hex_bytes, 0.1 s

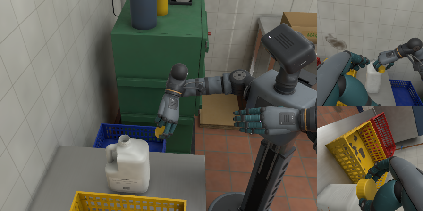R 10 773 765, -41 91 -2, 6 0 -100, 40, tips 15 20 124, 24 74 125, 6 75 125, -10 43 56, -22 42 51. L 281 601 656, -35 66 66, 94 26 24, 96, tips 15 12 123, 21 -106 124, 4 -106 125, -13 -107 122, -28 -104 102. Camera 1073, 0 65 76, 100 1 0

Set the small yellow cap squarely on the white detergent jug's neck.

6C77ED7FC7CE804788BCE80680D7FA800800800800800800800800800800800800800800800800800800000800800800800800800800800800800800800800800800
